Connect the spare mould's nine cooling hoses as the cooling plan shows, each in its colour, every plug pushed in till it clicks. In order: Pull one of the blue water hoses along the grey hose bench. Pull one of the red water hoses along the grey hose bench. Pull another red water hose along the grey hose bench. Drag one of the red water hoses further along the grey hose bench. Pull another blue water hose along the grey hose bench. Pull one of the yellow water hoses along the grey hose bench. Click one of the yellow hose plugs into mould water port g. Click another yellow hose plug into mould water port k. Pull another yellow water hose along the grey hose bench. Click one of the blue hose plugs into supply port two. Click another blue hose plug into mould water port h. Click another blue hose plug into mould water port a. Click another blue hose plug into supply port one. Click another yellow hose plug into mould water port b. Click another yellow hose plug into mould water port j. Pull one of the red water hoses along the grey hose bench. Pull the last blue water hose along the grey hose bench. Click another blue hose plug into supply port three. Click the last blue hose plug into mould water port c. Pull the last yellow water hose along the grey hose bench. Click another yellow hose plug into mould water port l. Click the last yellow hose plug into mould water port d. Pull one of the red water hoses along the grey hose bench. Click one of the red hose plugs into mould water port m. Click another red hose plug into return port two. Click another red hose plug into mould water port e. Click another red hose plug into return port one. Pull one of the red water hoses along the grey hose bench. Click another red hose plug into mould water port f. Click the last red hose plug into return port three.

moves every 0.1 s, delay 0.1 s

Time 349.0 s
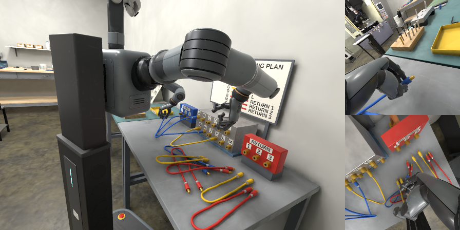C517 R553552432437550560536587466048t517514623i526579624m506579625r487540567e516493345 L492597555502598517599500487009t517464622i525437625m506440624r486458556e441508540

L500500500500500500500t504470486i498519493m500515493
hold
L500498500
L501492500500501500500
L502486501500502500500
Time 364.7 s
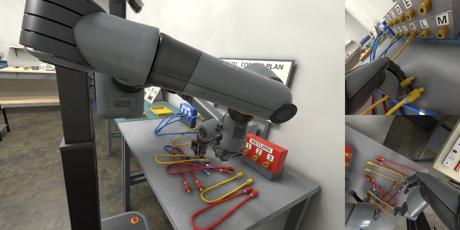C517 R540551372475550583514587453048t517514623i526579624m506579625r487540567e465490315 L542607441500600504516504401014t517471625i525439625m506441625r487460567e503524480

Lm500506500
Lt500492498i500504499m500502499
Lt501478494i499510497m500506496r500500498
Lt503466487i499515495m500511493r500500497
Lt505461482i499517493m500515491
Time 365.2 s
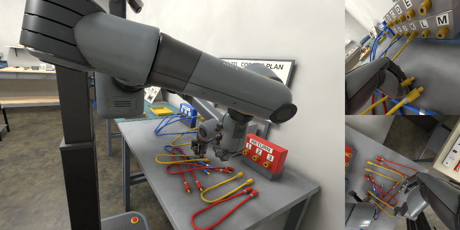C517 R540551372475550583514587453048t517514623i526579624m506579625r487540567e465490315 L542608441500600504516504401010t516469624i525441625m506444624r487460565e503525480

Lt505463483r500500497
Li499518493r500500497
Lt505466484i498519492r500500497
Lr500500497
hold
L500502503501500499500r500499497
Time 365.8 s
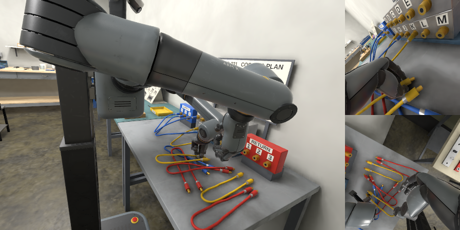C517 R540551372475550583514587453048t517514623i526579624m506579625r487540567e465490315 L542608441500600504516504401008t516467623i525440625m506444624r487460560e503525480

L499496503502500497500
L499485502502500493500
L498474500502500490500t506470488i499517493m500514493r500499498
L497475500501500491500t505476491i499514494m500512494
L498482500501500493500t505475491r500499499
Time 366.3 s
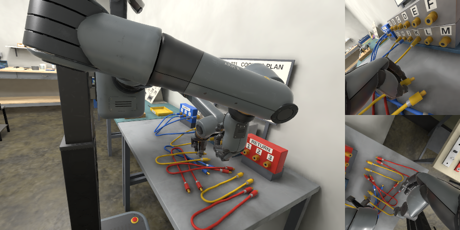C517 R541551372475550583514587453048t517514623i526579624m506579625r487540567e465490315 L541600442511599507516505401008t516467623i525440625m506443624r487458557e504519484

L500490500501500496500r500499500
Lm500511494
hold
hold
R500503505497500499500 L499496500500500499500
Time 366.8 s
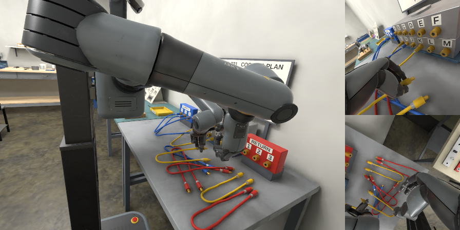C517 R541551372475550583514587453048t517514623i526579624m506579625r487540567e465490315 L542597442517598508517505402009t516467624i525440625m506443624r486457557e505517484

R501507512494501498500 L498492501500500497500
R503513522490501497500 L497487504499499495500
R506518531485501497500 L495484507497497493500e502481515
R509520536483502497500e544492498 L493483512493495492500e502479524
R510519538484502497500 L491485517489493491500t505473490i499515495m500512494
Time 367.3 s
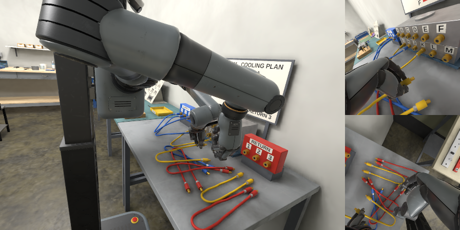C517 R542558382479565573518576437048t517514623i526579624m506579625r487540567e478486315 L540590443526596505520500402009t516467624i525440625m506443624r486457557e505510491

R510516536485501497500 L489488519487492492500t506470488i499517494m500514493
R509513532487501497500 L488492520486491493500t506467486i498519493m500515492
R507512528488501497500 L487495520485491493500t506466485i498520492m500516491
R505511526489501498500 L487496520485492494500i498520491
R504510525490501498500 L488497520485492496500
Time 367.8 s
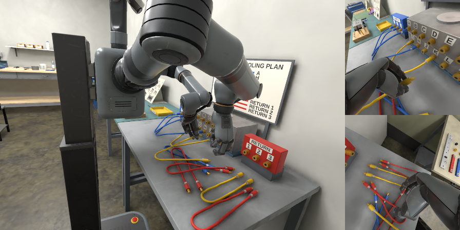C517 R546567400485583554521556420048t517514623i526579624m506579625r487540567e508485323 L534585453542590487532471410008t517466624i525440625m506443624r486457557e499507515

R504510524490501497500 L489499520484492497500
R503509523490501497500 L489500519483493498500t505473489i499517493m500513493e473508545
R501509522491501498500 L490501519483493499500t505476491i499515494m500512494e469512543
R500510521491501498500 L490502518484493499500
R500511520490500497500e534502536 L490502517484493498500
